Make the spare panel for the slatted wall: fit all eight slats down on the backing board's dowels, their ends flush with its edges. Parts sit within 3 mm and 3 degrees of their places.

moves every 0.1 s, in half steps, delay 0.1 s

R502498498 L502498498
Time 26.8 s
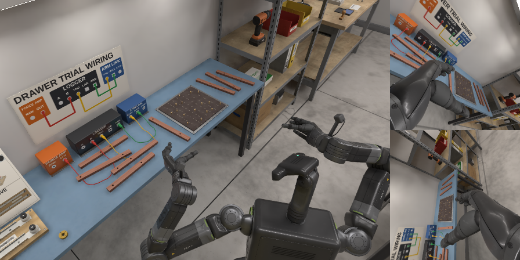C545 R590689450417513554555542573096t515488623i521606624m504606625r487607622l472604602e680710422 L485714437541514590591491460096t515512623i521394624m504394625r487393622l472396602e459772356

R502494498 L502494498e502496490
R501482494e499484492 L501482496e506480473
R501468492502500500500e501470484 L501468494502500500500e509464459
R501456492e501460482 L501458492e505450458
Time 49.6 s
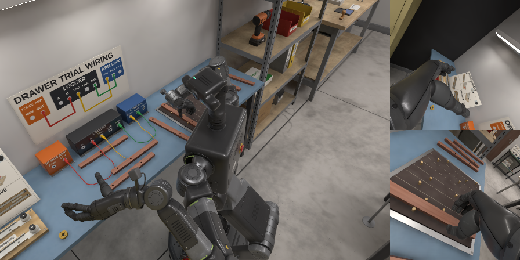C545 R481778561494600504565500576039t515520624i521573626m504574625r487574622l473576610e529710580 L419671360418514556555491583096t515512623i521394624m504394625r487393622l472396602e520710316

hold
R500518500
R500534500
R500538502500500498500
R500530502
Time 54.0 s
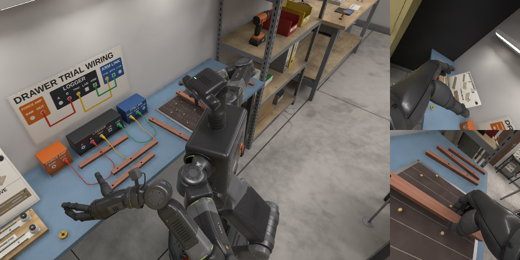C545 R503780587493599508562498579022t515528624i520565626m504565625r487563622l472561610e563707575 L419670360418514556555491583096t515512623i521394624m504394625r487393622l472396602e520710316

hold
R498502502
R498506502498498500500
R498508500t498521493i500487496
R498508500
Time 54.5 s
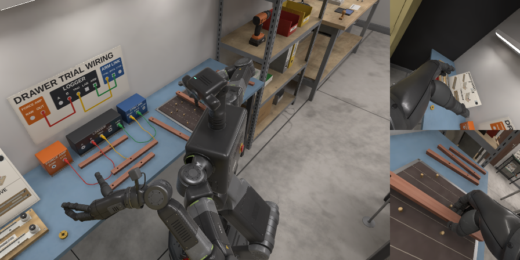C545 R503781587493600507561499579022t515528624i520565626m504565625r487563622l472561610e563707575 L419670360418514556555491583096t515512623i521394624m504394625r487393622l472396602e520710316

R498508500
R498506502
R498506502
hold
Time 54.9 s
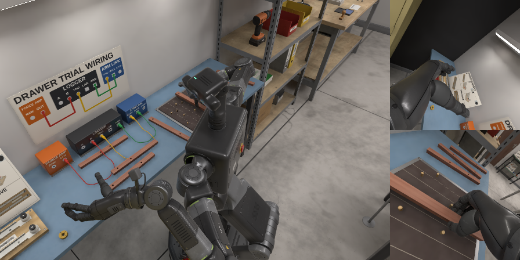C545 R503782587493599507561499579022t514528624i521565626m504565625r487564622l472561610e563708575 L419671360418514556555491583096t515512623i521394624m504394625r487393622l472396602e520710316

hold
R498500502
R498496500
R498494502500502500500
R498494502500504500500m500496499r501495498
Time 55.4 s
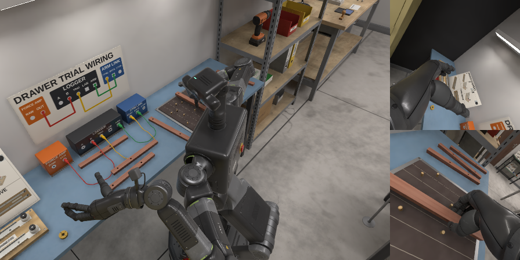C545 R503782587493600507561499579022t514528624i521565626m504565625r487564622l472561610e563708575 L419671361418514556555491583096t515512623i521394624m504394625r487393622l472396602e520710316

R498498500
R498502500
R498506500
R498506500
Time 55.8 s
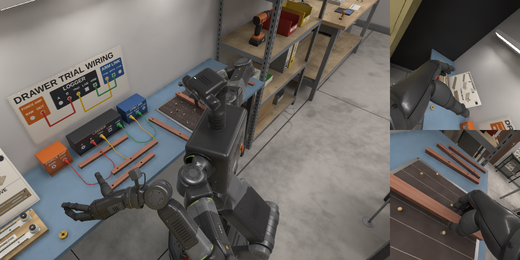C545 R503782587493600507563499578022t514528624i521565626m504565625r488564622l472561610e562708575 L419670360418514556555491583096t515512623i521394624m504394625r487393622l472396602e520710316

R498506500498500500500
hold
R498500502500500500500
hold
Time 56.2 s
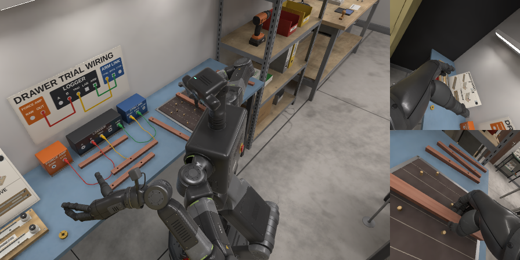C545 R503783587493600506563499578022t514528624i521565626m503565625r488564622l472561610e562708575 L419670360418514556555491583096t515512623i521394624m504394625r487393622l472396602e520710316

hold
R498504502
R498508502502500502500t500516495i500490497m501497499r500497499
Rt500505499i500497499m500499500r500499500
R496502499t500499500i500501500m500501500r500501500l500501500
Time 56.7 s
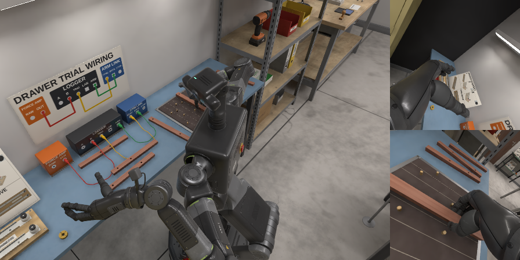C545 R503784587492599507563499578022t514528624i521565626m504565625r488564622l472561610e562708575 L419670360418514556555491583096t515512623i521394624m504394625r487393622l472396602e520710316

Rt500499500i500502500r500501500l500502500
Rt500499500i500502500m500502500r500502500l500503500 L496500501
Rt500498500i500502500m500503500r500503500l500503500
Rt500496500i500503500m500504500r500504500l500504500
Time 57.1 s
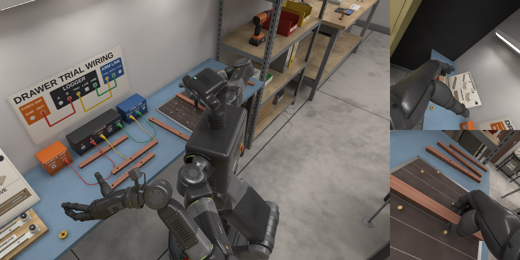C545 R503784587492599507563499578027t514526624i521567626m504567625r488566622l472564610e562708575 L419671360418514556555491583096t515512623i521394624m504394625r487393622l472396602e520710316

Rt500497500i500504500m500502500r500504500l500504500
Ri500502500m500501500l500508500
Rt501500500
hold
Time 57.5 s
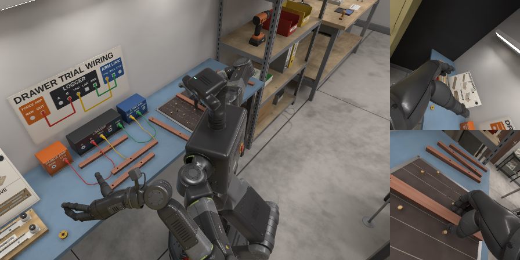C545 R503784587492599507563499578033t514523624i521571626m504570625r488570622l472570610e562708575 L419671360418514556555491583096t515512623i521394624m504394625r487393622l472396602e520710316

hold
R491474492500496500500t500497500i500503500m500504500r500504500l500504499
R481454481500490500500t500497500
R459458455498478500500
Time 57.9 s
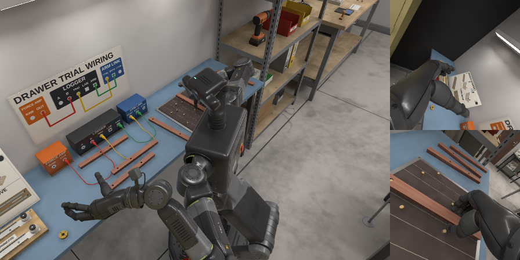C545 R502781586492599507561500579035t515522624i521572626m504572625r488572622l472575609e562708575 L419671361418514556555491583096t515512623i521394624m504394625r487393622l472396602e520710316

R438476431498468498500l500501500
R424490417500464498500
R421496414500462498500e407502521
R421500412498460500500
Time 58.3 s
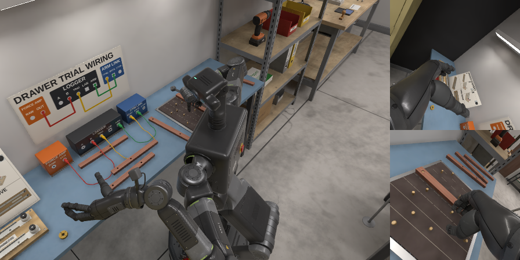C545 R489777572491599505542499591039t515520624i521573626m503574625r488574622l472577609e553709578 L419671360418514556555491583096t515512623i521394624m504394625r487393622l472396602e520710316

R423498413498460500500
R425502413498462500500
R423500413498462500500
R421500412498462498500e387506486
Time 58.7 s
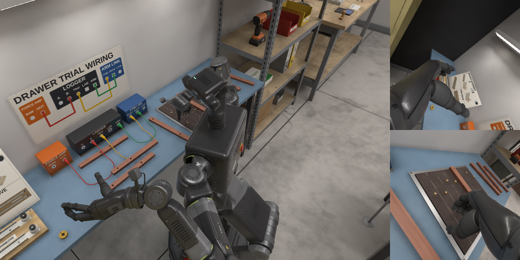C545 R473777553491600502514500599039t515520624i521573626m503574625r488574622l472577609e531710580 L419671360418514556555491583096t515512623i521394624m504394625r487393622l472396602e520710316

R423500415500462498500e388500478
R423498415500462500500e394502469
R423498415498462500500e403502464
R423500415498460500500e408502457
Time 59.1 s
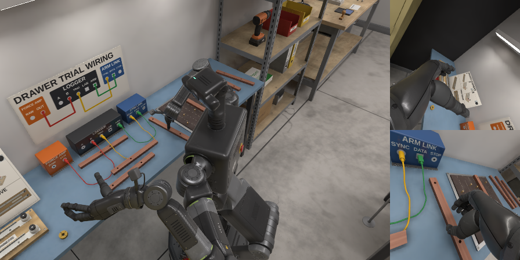C545 R457776535492600499487500599039t515520624i521573626m503574625r488574622l472577609e507711575 L419671360418514556555491583096t515512623i521394624m504394625r487393622l472396602e520710316

R423500415498460500500e413500451
R425500415500462500500e419500450
R423500415500462500500e425498449
R423500415500462500500e430498444
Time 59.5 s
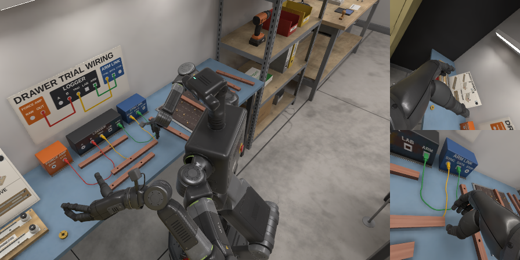C545 R441777516493600497459500591039t515520624i521573626m503574625r488574622l472577609e488711565 L419671360418514556555491583096t515512623i521394624m504394625r487393622l472396602e520710316

R424502417498462500500e440500446
R424510417498462500500e444502444
R431516424500464500500e452504448
R443518438500470500500e461508451
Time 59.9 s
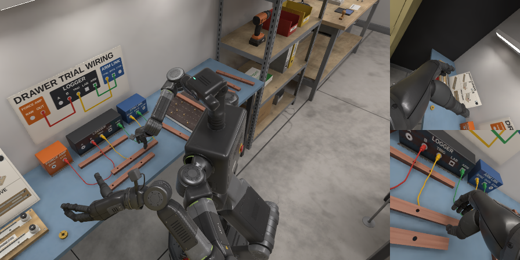C545 R425778498495600496436501577039t515520624i521573626m504574625r488574622l472577609e474711553 L419671360418514556555491583096t515512623i521394624m504394625r487393622l472396602e520710316

R457516455498478502500e475508466
R475510478498488502500
R493504495
hold
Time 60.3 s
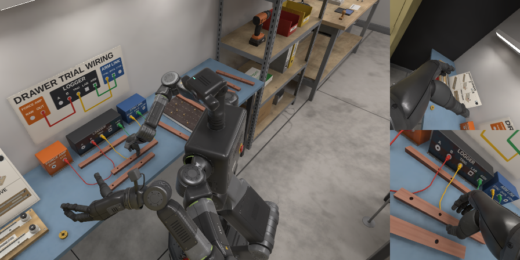C545 R417781489496600495426501567039t515520624i521573626m504574625r488574622l472577609e468712546 L419671360418514556555491583096t515512623i521394624m504394625r487393622l472396602e520710316

hold
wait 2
R499500504
R501500506
hold
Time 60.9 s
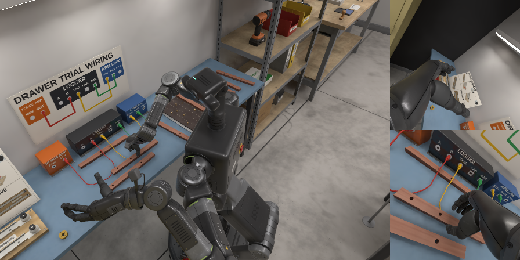C545 R418781489496600495426500567039t515520624i521573626m504574625r488574622l472577609e468712546 L419671360418514556555491583096t515512623i521394624m504394625r487393622l472396602e520710316

hold
hold
R500518500
R500536500
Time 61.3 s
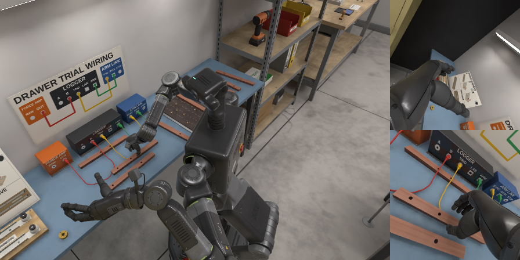C545 R418781490496600495426500567039t515520624i521573626m504574625r488574622l472577609e468712546 L419671360418514556555491583096t515512623i521394624m504394625r487393622l472396602e520710316

R500538500
R498528502
R498516502
R500504502
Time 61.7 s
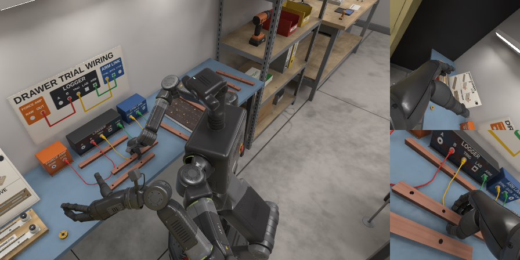C545 R418788489496600495426501567039t515520624i521573626m504574625r488574622l472577609e468717545 L419671360418514556555491583096t515512623i521394624m504394625r487393622l472396602e520710316

hold
Rt500503500i500496500m500497500r500496499l500496500
Rt500505500i500493500m500495500r500494499l500494500
Rt500505500l500494500
Rt500505500i500493499m500495500r500495500l500495500
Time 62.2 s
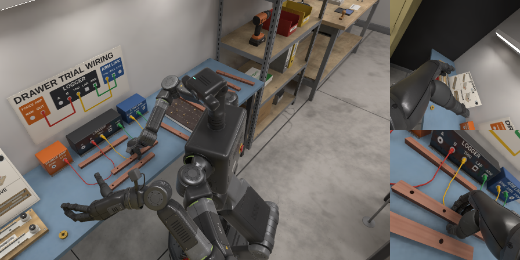C545 R418788489496600495426501567033t515522624i521570626m504571625r488571621l472573609e468717545 L419671360418514556555491583096t515512623i521394624m504394625r487393622l472396602e520710316

Rt500504500i500493499m500495500r500496500l500495500
Rt500504500i500494500m500495500r500496500l500495500
Rt500499500i500499500m500495500r500496500l500495500
R500500502t500502500i500498500m501500500r500495500l500494500
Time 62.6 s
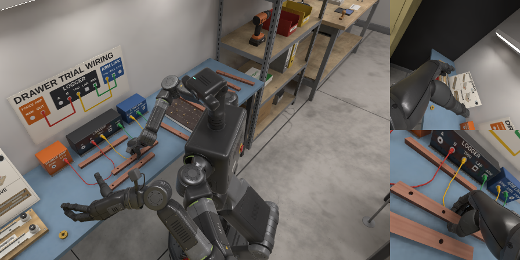C545 R418788489496600495426500567025t515525625i521564626m504565625r488566621l472567609e468717545 L419671360418514556555491583096t515512623i521394624m504394625r487393622l472396602e520710316

Rt501511497i500495498m501499499r500494500
Rt502520495i499491497m500498499r500499500
R500498502t502525492i499488496m500495498r500497499
R500484502t502523493
